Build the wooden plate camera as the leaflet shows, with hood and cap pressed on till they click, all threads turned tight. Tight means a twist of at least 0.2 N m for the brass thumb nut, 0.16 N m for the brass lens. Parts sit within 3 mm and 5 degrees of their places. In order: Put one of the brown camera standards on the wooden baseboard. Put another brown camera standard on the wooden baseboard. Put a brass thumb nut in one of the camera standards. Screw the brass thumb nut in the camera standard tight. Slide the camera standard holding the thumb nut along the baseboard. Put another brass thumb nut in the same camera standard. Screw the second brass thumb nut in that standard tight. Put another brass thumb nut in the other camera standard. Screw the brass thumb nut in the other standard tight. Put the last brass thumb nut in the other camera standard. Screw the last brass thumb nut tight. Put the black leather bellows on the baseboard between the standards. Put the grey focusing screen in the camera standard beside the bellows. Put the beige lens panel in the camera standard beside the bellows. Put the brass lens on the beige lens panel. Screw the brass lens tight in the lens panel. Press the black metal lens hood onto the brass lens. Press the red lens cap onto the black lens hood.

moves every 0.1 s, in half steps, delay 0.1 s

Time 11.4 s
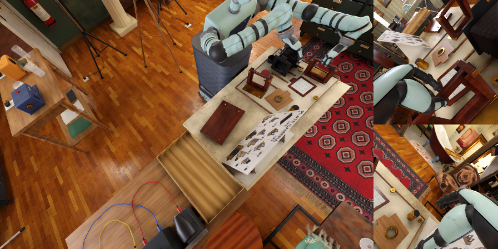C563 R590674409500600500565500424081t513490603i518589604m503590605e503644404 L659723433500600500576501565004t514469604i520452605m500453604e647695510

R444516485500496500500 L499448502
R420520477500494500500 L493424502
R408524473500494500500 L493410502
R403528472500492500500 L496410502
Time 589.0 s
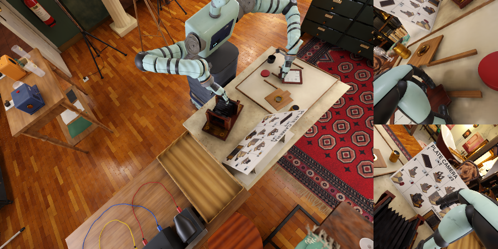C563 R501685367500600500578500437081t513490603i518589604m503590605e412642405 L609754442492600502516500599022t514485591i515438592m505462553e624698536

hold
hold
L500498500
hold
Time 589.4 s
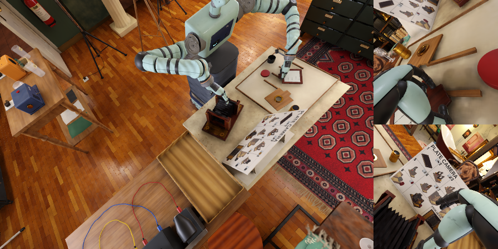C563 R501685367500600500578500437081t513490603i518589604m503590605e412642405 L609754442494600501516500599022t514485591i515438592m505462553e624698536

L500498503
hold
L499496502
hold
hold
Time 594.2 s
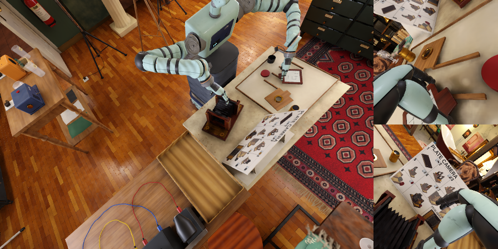C563 R501685367500600500578500437081t513490603i518589604m503590605e412642405 L609748442500600500516500599058t513510603i513416605m505463563e625695536

Lt500488500i500509500
Lt500494500i500505500
Lt500495500i500504500
Lt500497500i500502500
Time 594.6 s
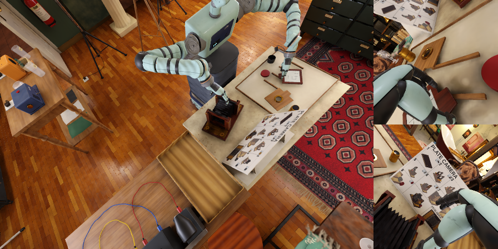C563 R501685367500600500578500437081t513490603i518589604m503590605e412642405 L609748442500600500516500599036t513495605i513429606m505463563e625695536

Lt500487499i500511499m500500498
Lt500501500i500501500m501500500
Lt500490499i500508499m500500499
Lt500504500i500495500m500500501
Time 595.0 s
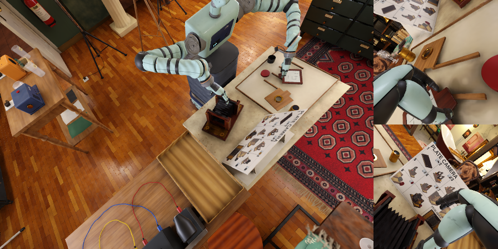C563 R501685367500600500578500437081t513490603i518589604m503590605e412642405 L609748442500600500516500599027t513489604i513435605m505463562e625695536

hold
hold
hold
L499498502t499500500
L499506502497500500500t500501500i500499500
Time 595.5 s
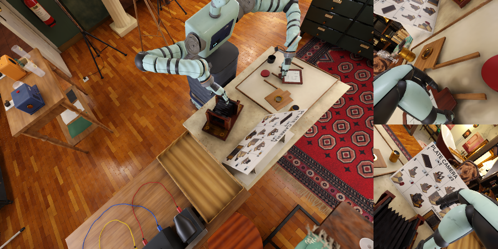C563 R501685367500600500578500437081t513490603i518589604m503590605e412642405 L609748442500600500516500599031t513490604i513431605m505463562e625695536

L499514502
L500516503497500500500
L500514503497502500500
L499508502
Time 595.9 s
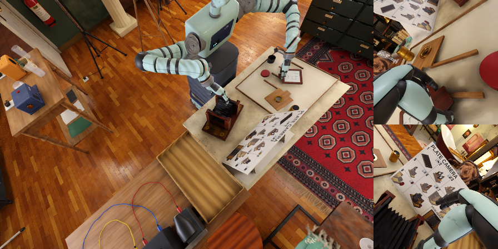C563 R501685367500600500578500437081t513490603i518589604m503590605e412642405 L609751442499600499516501599032t513491604i513430605m505463562e625697537

L500502500498500499500
hold
L499496502
Lt500497500i500503500
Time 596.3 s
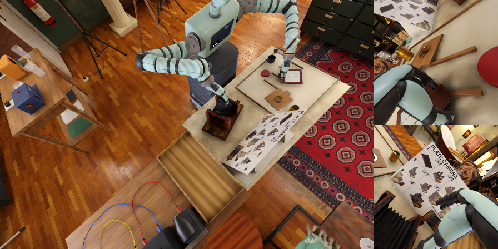C563 R501685367500600500578500437081t513490603i518589604m503590605e412642405 L609753442500600498517502599032t513491604i513430605m505463562e624698537

Lt500494500i500505500
L502496501i500505500
Lt500495500i500505500
L499496502t500496500i500505500
Lt499500500i500501500
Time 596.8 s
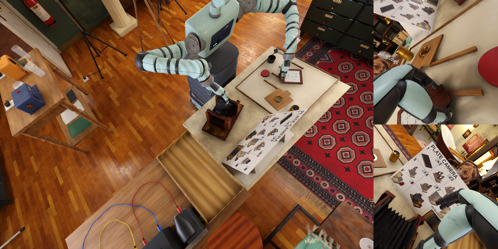C563 R501685367500600500578500437081t513490603i518589604m503590605e412642405 L609752442500600498517502599024t513486604i513436605m505463562e624698537

Lt500494499i500506499m500500499
Lt501488498i501512498m500500497
Lt501483497i502515497
Li502515497m500500497
Lt501483497i502516497m500500497
hold
Lm500500497
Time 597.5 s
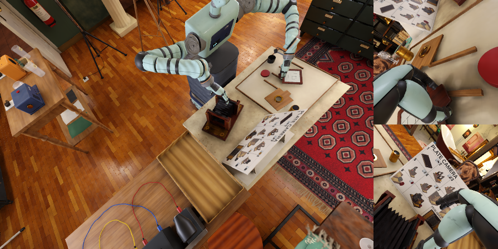C563 R501685367500600500578500437081t513490603i518589604m503590605e412642405 L609752442500600498517502599022t513485604i513437605m505463559e624698537

hold
hold
L500486500502500501500i501517496m500500498
L502474501503500502500
L504466501503500502500
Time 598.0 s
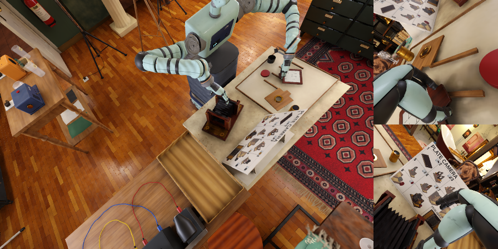C563 R501685367500600500578500437081t513490603i518589604m503590605e412642405 L609751441499600498517502599022t513484605i513437605m505463555e625697537

L507458500503500502500m500499498
L511446498502500504500
L517438498502500504500
L527436498502500504500
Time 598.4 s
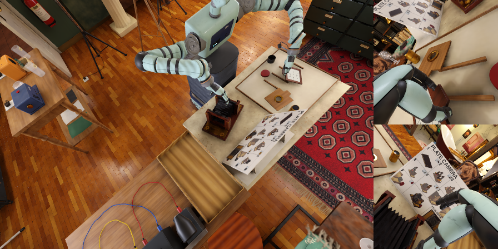C563 R501685367500600500578500437081t513490603i518589604m503590605e412642405 L611743441497600500517500599022t513485605i512437605m505462553e626692536

L534434495501500506500
L539434494501500506500
L545440494501500506500
L552446491501500506500
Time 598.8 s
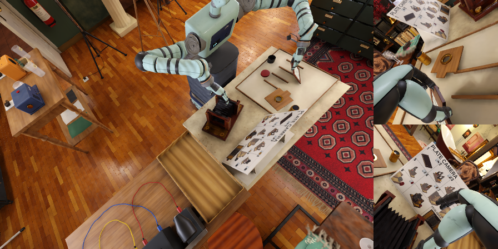C563 R501685367500600500578500437081t513490603i518589604m503590605e412642405 L618729440493600501517500599022t513484605i512438605m505462553e627684535

L556450492501500506500
L557452490
L557452490500500503500
L549444492501500506500
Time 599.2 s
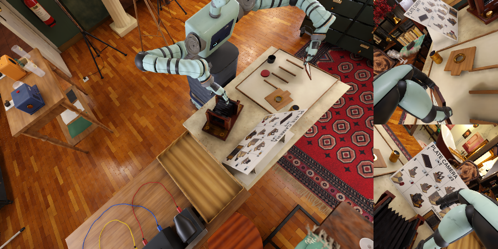C563 R501685367500600500578500437081t513490603i518589604m503590605e412642405 L632717438489599502517500599022t513484605i512438605m505462553e628681531

L539436494
L522440497500498500500
L507450500
L500468503
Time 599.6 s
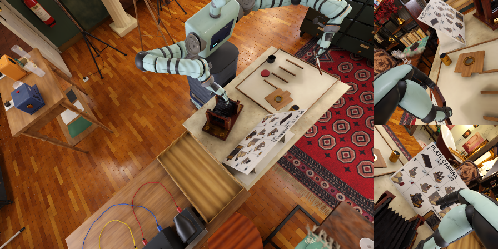C563 R501685367500600500578500437081t513490603i518589604m503590605e412642406 L639705436486599502516500599022t513484605i512438605m505462553e629676526

hold
hold
hold
B499498500
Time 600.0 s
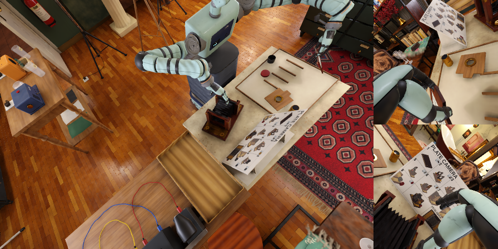C563 R501685367500600500578500437081t513490603i518589604m503590605e412642405 L640703436486599502516500599022t513484605i512438605m505462553e629674526

B497491500
B493481500
B489471500
L487490498t500483496i503517496 B486463500
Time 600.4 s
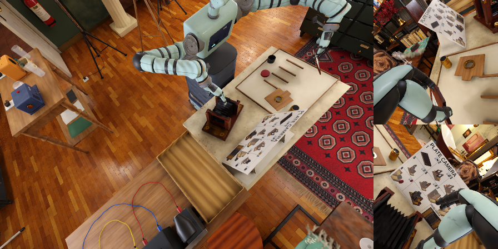C563 R497685366499600500578500437081t513490603i518589604m503590605e408642404 L635703435486599502516500599022t513484605i512438605m505462553e624674524

B484455500
B481448500
B479443500
B478440500
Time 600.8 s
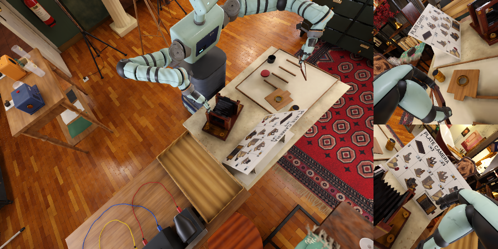C563 R478685359500600500578500437081t513490603i518589604m503590605e389642397 L616703428486599502516500599022t512484604i513437605m505462553e605674517

B478438500
B477437501
B478439501
B479442500
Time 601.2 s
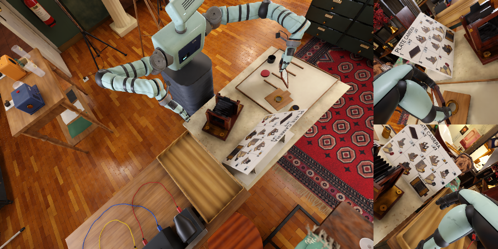C563 R451685348500600500578500437081t513490603i518589604m503590605e362642386 L589703418486599502516500599022t512484604i513437605m505462553e578674507

B481447500
B483453500
B485461500
B488469500
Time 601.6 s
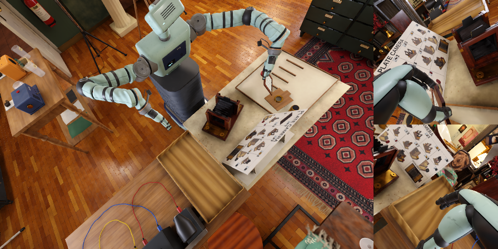C563 R425686338500600500578500437081t513490603i518589604m503590605e339642377 L563702407486599503516500599022t512484604i513437605m505462553e555674498

B492479500
B496489500
hold
hold
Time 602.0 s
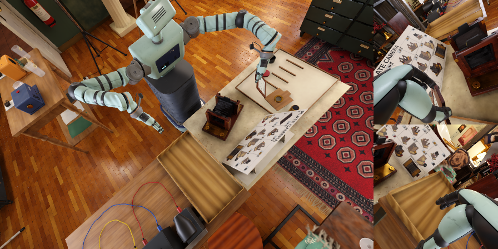C563 R417685335500600500578500437081t513490603i518589604m503590605e329642373 L555702405486599502516500599022t512484604i513437605m505462553e545675494

hold
hold
hold
Lt502484496
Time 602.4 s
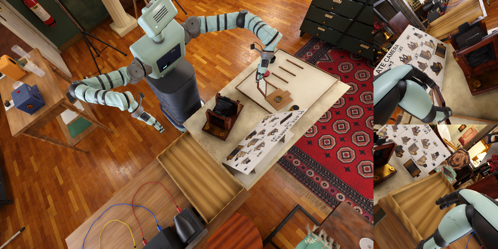C563 R418685335500600500578500437081t513490603i518589604m503590605e329642374 L556703405486599502516500599022t512484604i513437605m505462553e545674494

hold
hold
L499468502
L498436503
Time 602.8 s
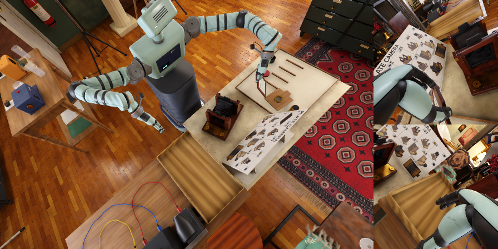C563 R418685335500600500578500437081t513490603i518589604m503590605e329642373 L556702405486599502516500599022t513484604i513438605m505462553e545674494

L498414503
L497400500
L493394500500494503500
L485398496500488507500
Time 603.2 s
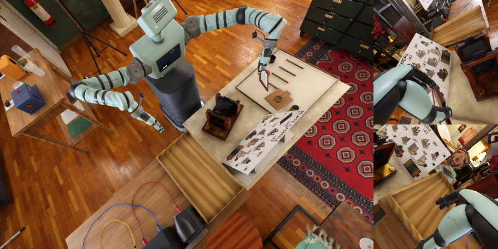C563 R418685335500600500578500437081t513490603i518589604m503590605e329642374 L556683405486599502515500599022t513485604i513438605m505462553e545667491

L476422492500482513500
L468452489501474518500
L467476488500470520500
L466492489498470519500
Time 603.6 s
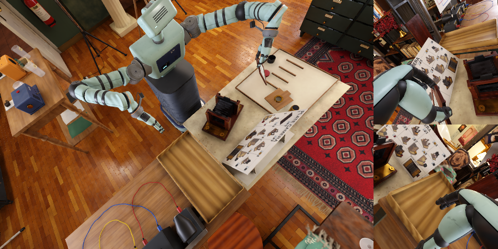C563 R418685335500600500578500437081t513490603i518589604m503590605e329642373 L550668402475597500499500600022t513485604i513438605m505462553e543658489

L466498489496470519500
L464498488496470519500
L463498490496470519500
L464496491493470520500
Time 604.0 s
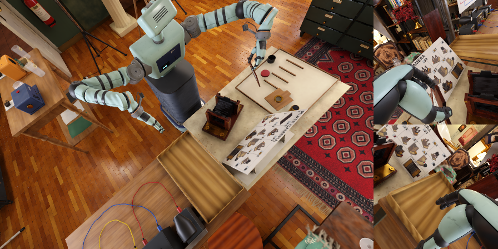C563 R418685335500600500578500437081t513490603i518589604m503590605e329642373 L543668399463593491479501598022t513485604i513438605m505462553e544658492

L464498491491470518500
L464498491491470518500
L463498490491470518500
L464498488490470517500
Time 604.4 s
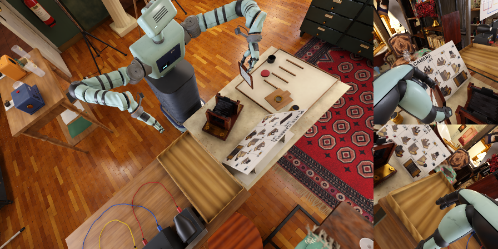C563 R418685335500600500578500437081t513490603i518589604m503590605e329642373 L534668395454585474454501589022t513485604i513438605m505462553e544658497

L463498490488470516500
L463498490488470516500
L462498491486470515500
L462500491485470514500
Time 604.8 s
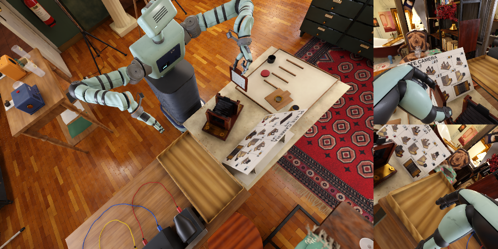C563 R418685335500600500578500437081t513490603i518589604m503590605e329642373 L527668392452577458436502577022t513485604i513438605m505462553e543657500

L462502491485470514500e498490493
L463506490485470514500e500496490
L466524492486474512500
L470544493487478510500
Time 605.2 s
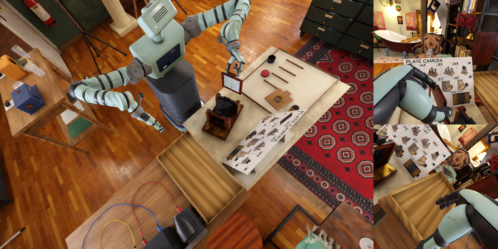C563 R418685335500600500578500437081t513490603i518589604m503590605e329642373 L518670389457565438419503558022t513485604i513438605m505462553e543656499

L484550495491486506500
L494546501
L499526504
L499506504t502483497
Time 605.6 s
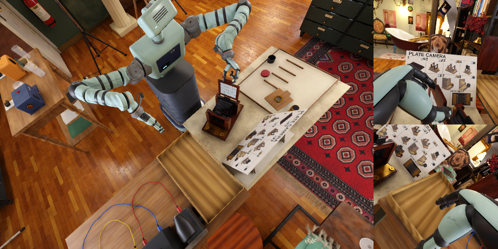C563 R418685335500600500578500437081t513490603i518589604m503590605e329642373 L515681387460561431414502551022t513485604i513438605m505462553e544662497

hold
hold
hold
L502502504
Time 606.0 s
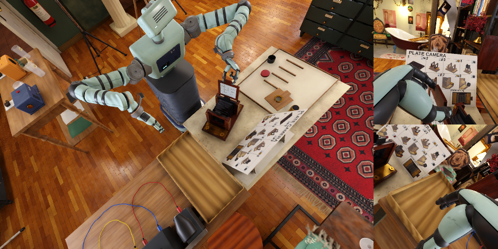C563 R418685335500600500578500437081t513490603i518589604m503590605e329642373 L515681387460561431414503551022t513485604i513438605m505462553e544662497

L502506507502498501500
L502506507
L501506506502498501500
L501506506
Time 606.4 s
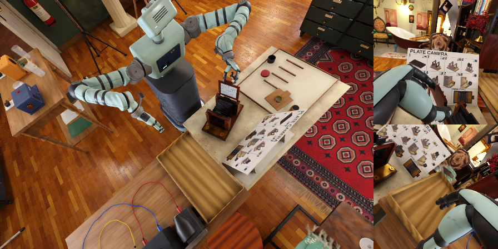C563 R418685335500600500578500437081t513490603i518589604m503590605e329642373 L516683388461561431414502551022t513485604i513438605m505462553e544663497

L499506504500498500500
L499508504
L499508502
L499506502
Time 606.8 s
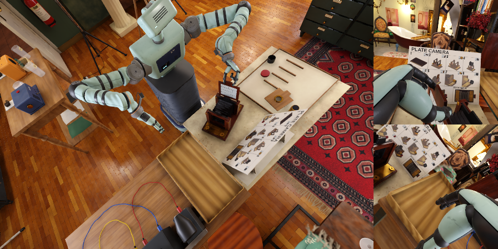C563 R418685335500600500578500437081t513490603i518589604m503590605e329642373 L516685389461561431413501550022t513485604i513438605m505462553e544664498

L500506503
L500506503
hold
hold
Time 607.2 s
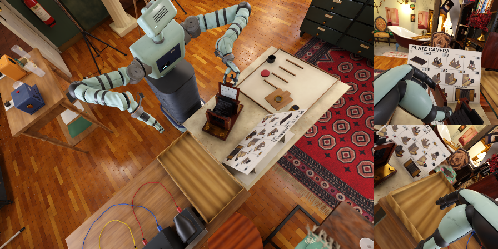C563 R418685335500600500578500437081t513490603i518589604m503590605e329642373 L516687388461561431413501550022t513485604i513438605m505462553e545665498

L496518499
L494540498
L496556499
L497566500
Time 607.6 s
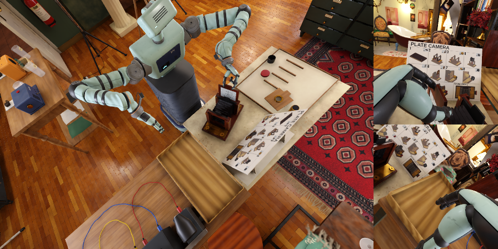C563 R418685335500600500578500437081t513490603i518589604m503590605e329642373 L515693388461561431413501550022t513485604i513438605m505462553e545668497

L499570502e501544498
L499568504e498542499
L498554503e498538499
L499540502e500530497
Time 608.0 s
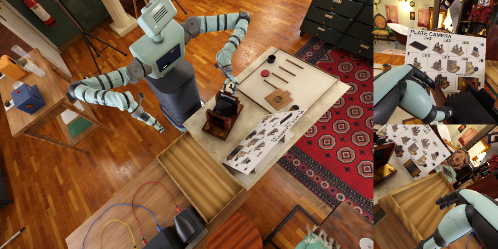C563 R418685335500600500578500437081t513490603i518589604m503590605e329642373 L515709388461561431413501550022t513484604i513437605m505462553e545678496

L499528502
L499520502
L498510503
L499500504
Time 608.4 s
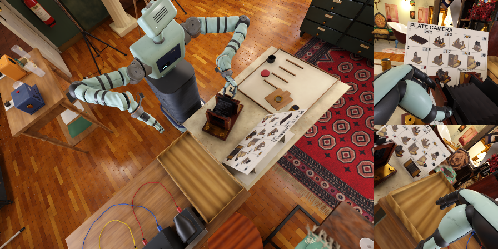C563 R418685335500600500578500437081t513490603i518589604m503590605e329642373 L515715388461561431413501550022t514484604i513437605m505462553e545683496

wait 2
Lt500492499i501509499
Lt499500500i500500501
L499498502t500501500i500499500
Lt500502500i500499500
Lt500503500i500499499
Lt499503500i500498500
Lt498509500i500493500m500501504
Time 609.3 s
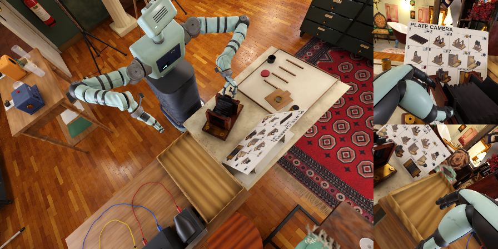C563 R418685335500600500578500437081t513490603i518589604m503590605e329642373 L515715388461561431413501550026t515486605i513434605m505462553e545683496

Lt498509500i500494500m500502506
Lt497509500m500502506
Lt497506499m500500505
L499486502t496505499m500499504
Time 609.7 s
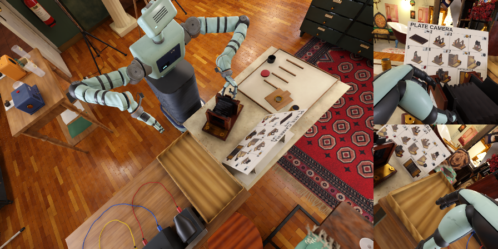C563 R418685335500600500578500437081t513490603i518589604m503590605e329642373 L515715388461561431413501550035t515494605i513428606m505464559e545683496

L499464502t496503499
L499444502t499499500m500500502
L498434503499500502500t501496501
L498436503e500458500
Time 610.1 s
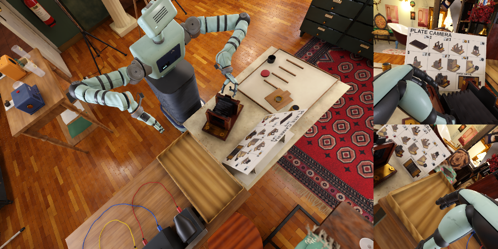C563 R418685335500600500578500437081t513490603i518589604m503590605e329642373 L515707388461561431413501549038t511496604i513428605m505463562e545679496

L499446502e500462497
L499464502
hold
hold
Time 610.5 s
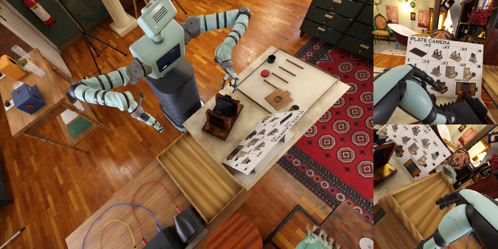C563 R418685335500600500578500437081t513490603i518589604m503590605e329642373 L515698388461561431413501549035t512493605i513428605m505464562e545672496

L500496503
hold
B504500500
L499498502 B516502500
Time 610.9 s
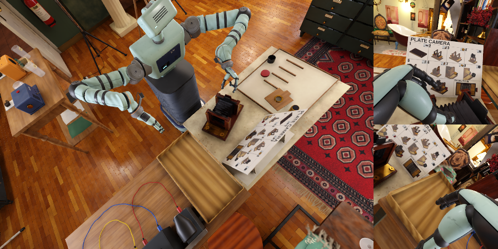C563 R418685335500600500578500437081t513490603i518589604m503590605e329642373 L515697388461561431413501549035t512493605i513428605m505464562e545671496

B529505500
B536506500
B534505500
B522503500
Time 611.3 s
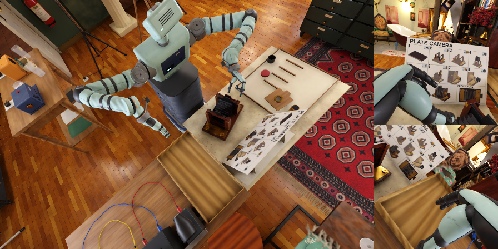C563 R426686328500600500578500437081t513490603i518589604m503590605e338643366 L523698381461561431413501549035t512493605i513428605m505464562e553672489

hold
hold
hold
hold
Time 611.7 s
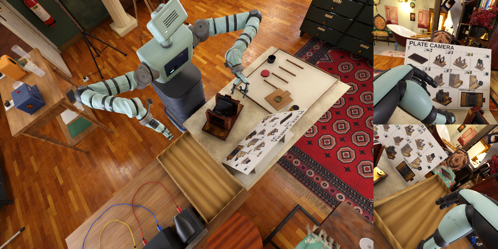C563 R430684326500600499578499437081t513490603i518589604m503590605e341641364 L527696378461560430413501550035t512493605i513428605m505464562e558671486

hold
hold
hold
hold
